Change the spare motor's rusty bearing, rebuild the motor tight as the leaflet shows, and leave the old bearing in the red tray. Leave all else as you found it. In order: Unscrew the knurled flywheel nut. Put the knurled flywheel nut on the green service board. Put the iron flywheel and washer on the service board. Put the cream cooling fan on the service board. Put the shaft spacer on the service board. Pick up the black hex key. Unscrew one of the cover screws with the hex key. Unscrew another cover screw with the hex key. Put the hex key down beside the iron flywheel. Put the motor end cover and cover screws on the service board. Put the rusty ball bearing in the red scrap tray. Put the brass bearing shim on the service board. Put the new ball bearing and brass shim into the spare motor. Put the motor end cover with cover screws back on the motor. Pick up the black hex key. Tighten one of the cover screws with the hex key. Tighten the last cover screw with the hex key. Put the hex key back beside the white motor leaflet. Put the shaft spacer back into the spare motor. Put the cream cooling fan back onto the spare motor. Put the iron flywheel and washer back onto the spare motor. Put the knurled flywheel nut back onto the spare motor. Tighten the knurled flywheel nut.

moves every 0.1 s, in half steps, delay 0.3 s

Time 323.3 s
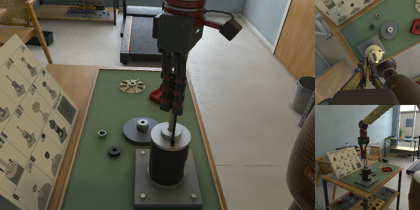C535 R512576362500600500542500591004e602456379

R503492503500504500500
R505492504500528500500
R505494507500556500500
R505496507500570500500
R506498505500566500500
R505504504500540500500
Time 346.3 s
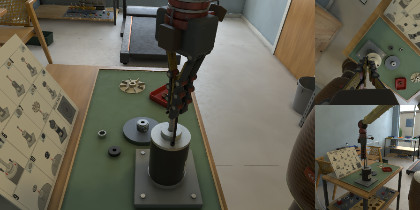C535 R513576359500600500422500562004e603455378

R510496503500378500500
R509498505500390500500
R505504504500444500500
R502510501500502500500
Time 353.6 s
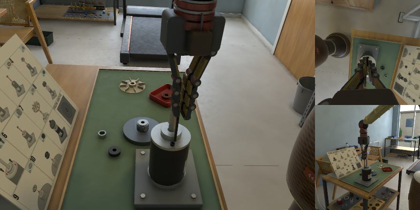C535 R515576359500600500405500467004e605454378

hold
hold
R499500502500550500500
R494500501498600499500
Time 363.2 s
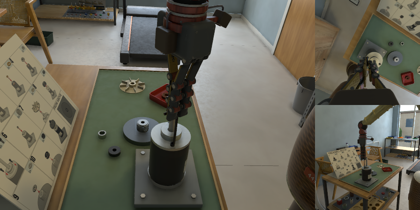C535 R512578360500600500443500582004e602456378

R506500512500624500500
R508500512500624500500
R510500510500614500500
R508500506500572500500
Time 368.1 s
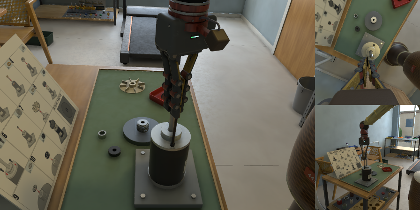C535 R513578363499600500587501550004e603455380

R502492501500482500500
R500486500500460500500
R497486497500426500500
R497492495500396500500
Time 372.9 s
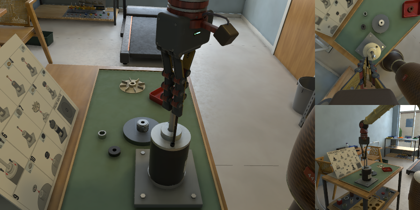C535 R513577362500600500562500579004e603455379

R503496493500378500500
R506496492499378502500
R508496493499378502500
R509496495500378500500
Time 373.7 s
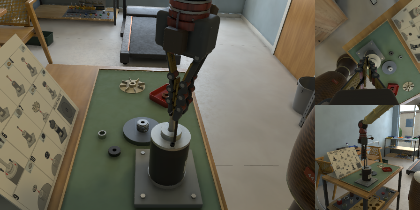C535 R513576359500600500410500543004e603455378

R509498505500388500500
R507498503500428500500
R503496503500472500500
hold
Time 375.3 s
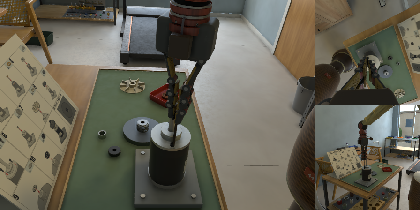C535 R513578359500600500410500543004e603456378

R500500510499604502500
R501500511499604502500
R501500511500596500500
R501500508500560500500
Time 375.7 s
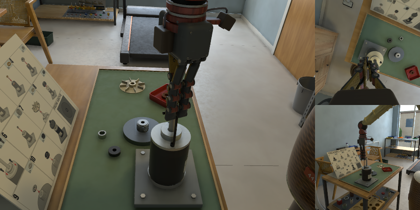C535 R512578360500600500465500593004e602456378

R502500504500522500500
hold
hold
R503492503
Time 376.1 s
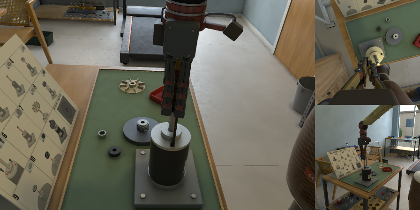C535 R512578361500600499517501598004e602456379

R503486503500492500500
R503484500500452500500
R504488495500408500500
R502494494502388501500
R504496495502384501500
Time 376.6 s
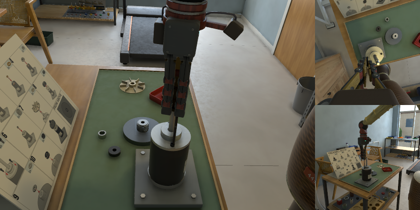C535 R512577361500600500517500598004e602456379

R507496495500384500500
R508496496500384500500
R508498499500384500500
R508498499500382500500
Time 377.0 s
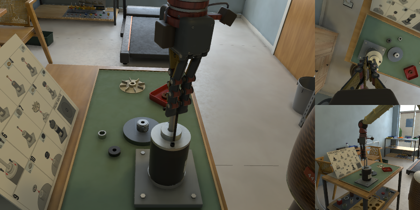C535 R512576360500600500446500584004e603455378

R507496501500382500500
R509496502500392500500
R506496502500432500500
R503496503500474500500
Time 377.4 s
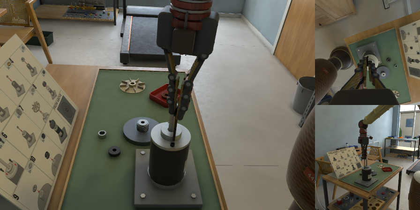C535 R513576359500600500403500524004e604455378

hold
R502498501
hold
R502502501
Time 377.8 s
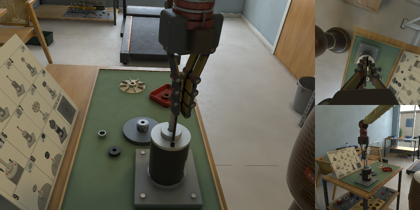C535 R515576359500600500407500463004e604455378

R503506503
R503508503
R502506501
R502502501
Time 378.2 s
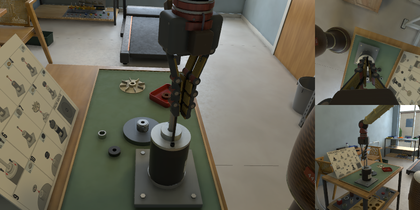C535 R514576359500600500407500462004e604455378

hold
hold
R500500500499548502500
R497500500499596502500
R496500502500616500500
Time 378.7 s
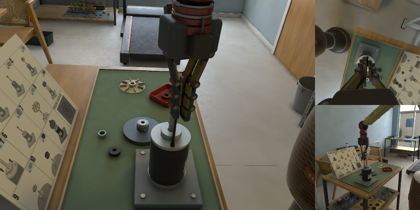C535 R514578359500600500407500462004e603455378

R495500503498618499500
R496500505498618499500
R498500506500618500500
R499500507500618500500
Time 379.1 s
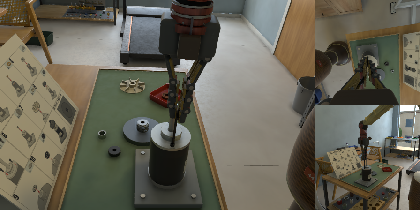C535 R514578359500600500401500516004e603456378

R501500508500620500500
R501500508500620500500
R502500510500618500500
R502500510500618500500
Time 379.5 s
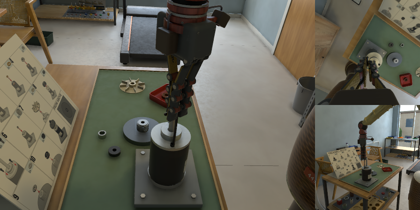C535 R512578360500600500448500586004e602456378

R505500509500618500500
R507500508500618500500
R507500508500610500500
R506500505500570500500
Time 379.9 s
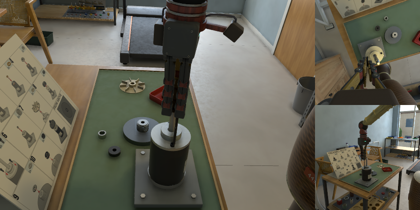C535 R512578361500600500532500595004e602456379

hold
hold
hold
R502492501500482500500
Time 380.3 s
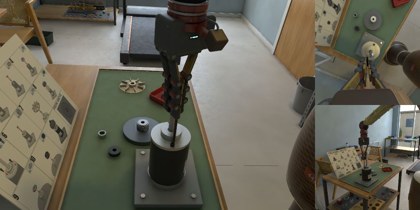C535 R513578362500600500587500549004e602456379

R502486501500460500500
R498486499500426500500
R498492496500396500500
R498496496500380500500
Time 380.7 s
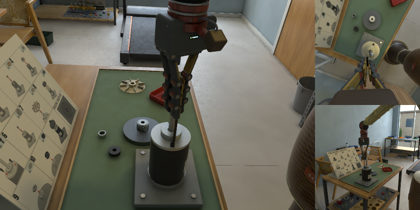C535 R513578362500600500586500552004e603456379

R499496494499378502500
R502496494499380502500
R504496495502380501500
R505498497502378501500
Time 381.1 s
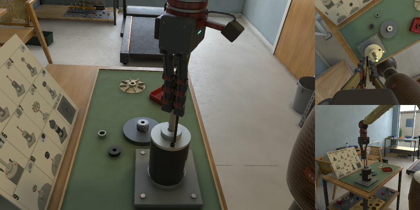C535 R512576362501600500544500590004e602455379

R507498495500378500500
R508498496500378500500
R507496498500378500500
R508496499500378500500
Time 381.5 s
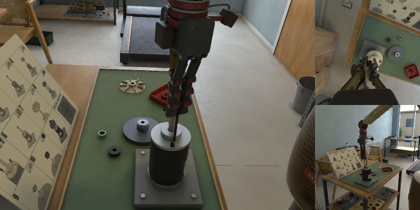C535 R512576360500600500458500591004e603455378

R509496502500378500500
R510496503500378500500
R507496503500388500500
R505498504500428500500
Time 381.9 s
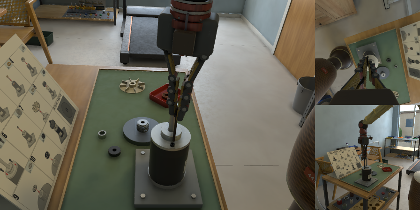C535 R514576359500600500401500512004e604455378

R503498503
R502498501500496500500
hold
R502498501500502500500
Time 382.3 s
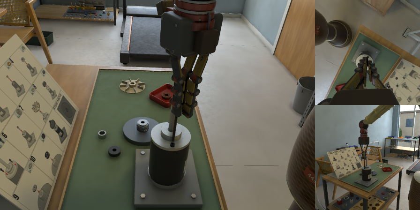C535 R515576359500600500417500444004e604455378

R502502501499516502500
R502508501499538502500
R499506502500572500500
R496502499500602500500
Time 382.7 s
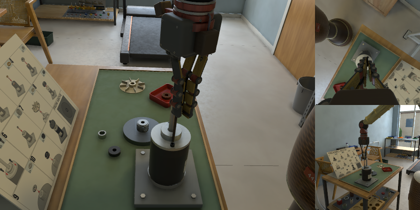C535 R515577359500600500419500441004e604455378

R494500501500618500500
R496500502500622500500
R495500503500622500500
R495500506500622500500
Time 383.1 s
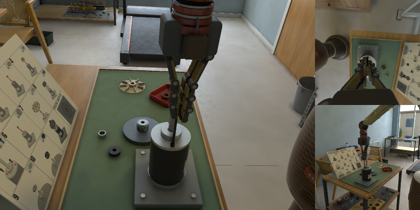C535 R514578359500600500400500496004e603455378

R497498507499622502500
R499498507499622502500
R501498508499622502500
R502500510498622499500
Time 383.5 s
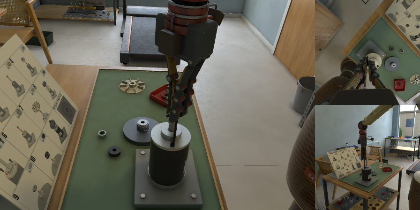C535 R513578360500600501427500568004e602456378

R502500510498622499500
R505500509500622500500
R507498508500622500500
R508498506500614500500
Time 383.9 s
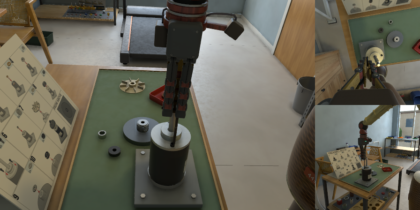C535 R512578361500600500518500598004e602456379

R506500505500574500500
hold
hold
hold
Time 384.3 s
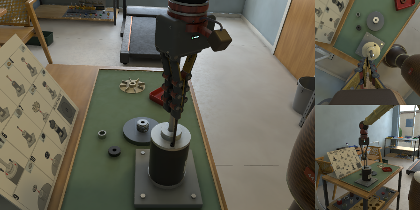C535 R513578362500600500581500558004e602456379

R502492501500482500500
R500486500500460500500
R498486496500424500500
R498490496500396500500
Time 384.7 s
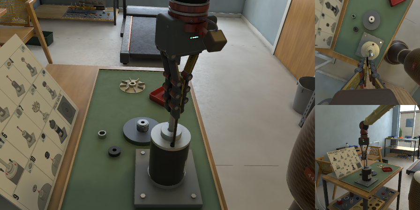C535 R513578362500600500587500549004e603456379

R498496496500382500500
R499496494499378502500
R502498494500378500500
R504496495500380500500
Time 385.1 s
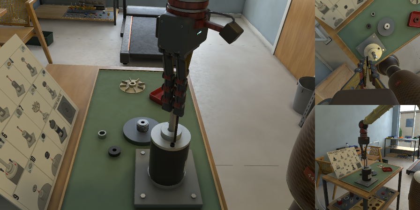C535 R512576362500600500544500590004e603455379

R504496495500380500500
R507496495500378500500
R508498496500378500500
R508498499500378500500
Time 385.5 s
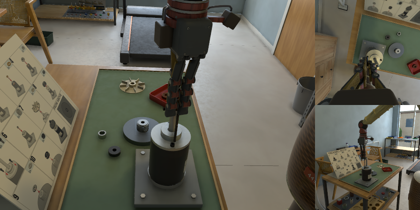C535 R512576360500600500458500591004e603455379

R508496499499378502500
R510496500499378502500
R509496502500378500500
R507496503500386500500
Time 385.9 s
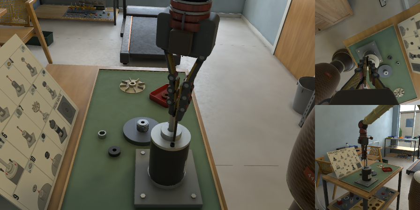C535 R514577359500600500406500534004e603455378

R505498504500428500500
hold
R503498503500496500500
R502496501
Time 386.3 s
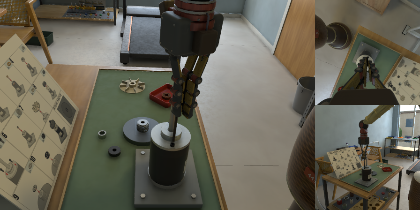C535 R515576359500600500418500443004e604455378

hold
R502498501500502500500
R502504501500516500500
R500508500500538500500
R497506500500572500500
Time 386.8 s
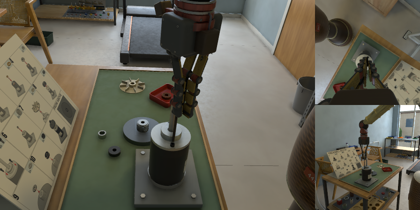C535 R515576359500600500420500440004e605455378

R494500501500602500500
R496498502500618500500
R496498502500622500500
R496498505500622500500
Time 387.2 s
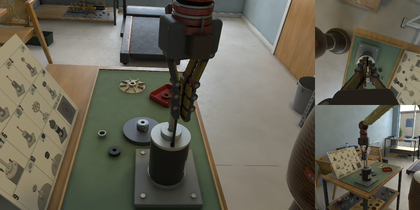C535 R515578359501600500406500465004e603455378

R496498505500622500500
R498498506499622502500
R498498509499622502500
R500498510500622500500
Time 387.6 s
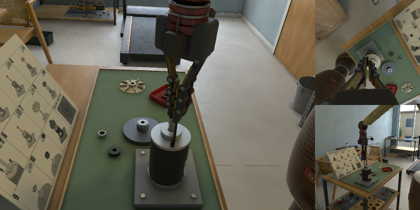C535 R513578360501600500419500559004e602456378

R501500508500622500500
R502498507500622500500
R504498508500622500500
R507500508500622500500
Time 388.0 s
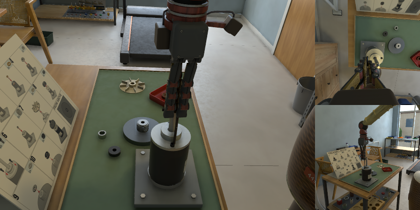C535 R512578361500600500496500600004e602456379

R507498508499614502500
R506498505499572502500
R503498503500528500500
hold
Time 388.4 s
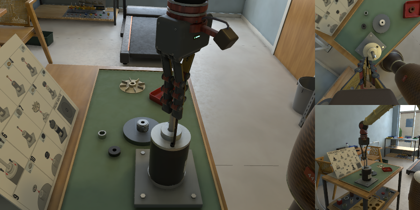C535 R513578362500600500575500566004e602456379

hold
R502492501500482500500
R502486501499458502500
R498486499499424502500
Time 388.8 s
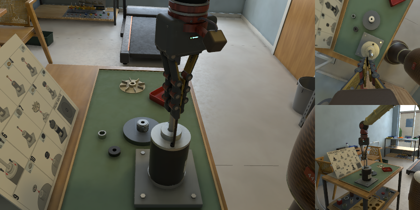C535 R513578362500600500588500547004e603456379

R498492496500396500500
R499496494500382500500
R499498494500380500500
R501496496500380500500
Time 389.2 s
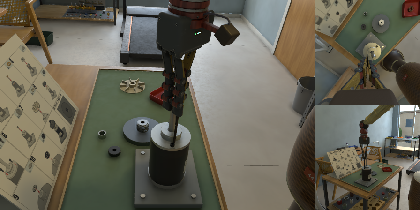C535 R513577362500600500570500572004e603455379

R502496494502378501500
R505496494502378501500
R507496495500378500500
R508496496500378500500
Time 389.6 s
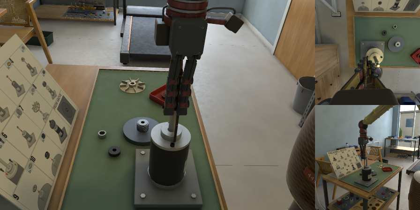C535 R512576361500600500479500598004e603455379

R508498499500378500500
R510498500500380500500
R509496502500380500500
R507496503500378500500
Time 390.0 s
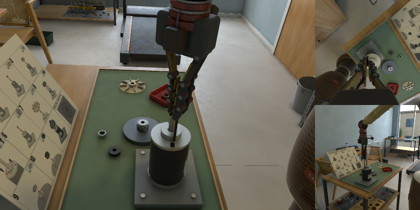C535 R513576359500600500410500544004e603455378

R507496503500386500500
R506498502500428500500
hold
R502498501500496500500
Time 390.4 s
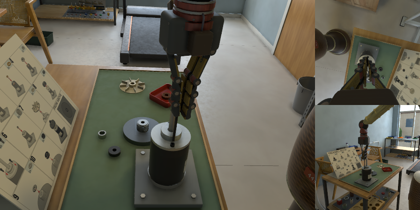C535 R515576359500600500405500468004e604455378

hold
hold
R502502501500516500500
R502508501500538500500
R497508500499572502500
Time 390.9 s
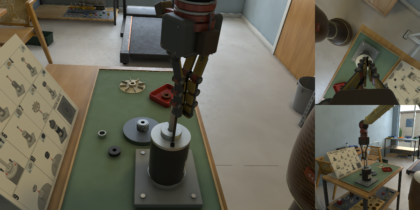C535 R515577359500600500420500439004e605455378

R494502501499604502500
R496498502500620500500
R496498502498622499500
R495498503498622499500
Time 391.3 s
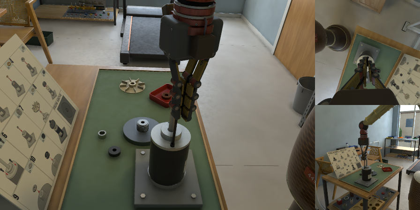C535 R515578359500600500407500464004e604455378

R496498505500622500500
R498498506500622500500
R499498507499622502500
R500498510499622502500
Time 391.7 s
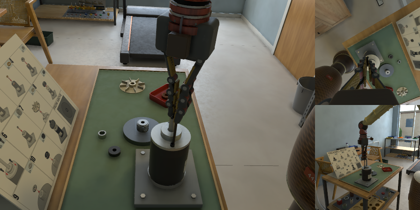C535 R513578359500600500414500550004e602456378

R501498508500622500500
R502500510500622500500
R504498508500622500500
R507498508499622502500
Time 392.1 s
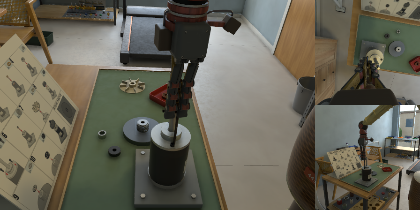C535 R512578360500600500474500597004e602456379

R508498506499614502500
R506500505500572500500
R503500503500526500500
hold
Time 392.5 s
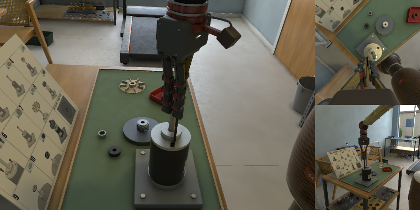C535 R513578362500600500560500580004e602456379

R502498501500500500500
R502498501500496500500
R502492501500482500500
R500486500500460500500
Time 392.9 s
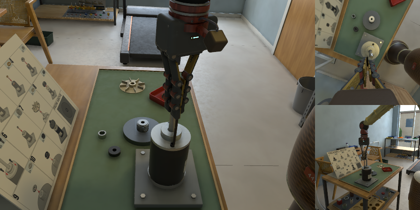C535 R513578362500600500588500547004e603455379

R498486499500426500500
R498492496500396500500
R499496494500382500500
R499496494500378500500
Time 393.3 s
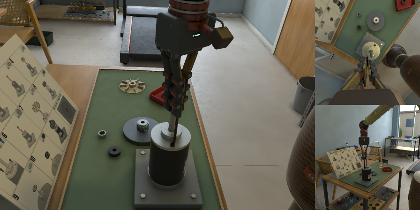C535 R513577362500600500576500565004e603455379

R501496496500378500500
R504498495500380500500
R505496494499380502500
R507496495500378500500
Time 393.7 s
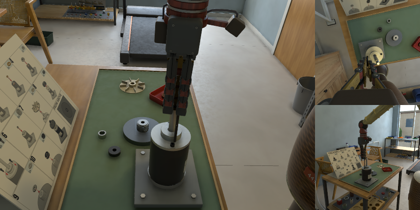C535 R512576361500600500500500600004e603455379

R507496498500378500500
R507498498500378500500
R508498499500378500500
R510496500500378500500
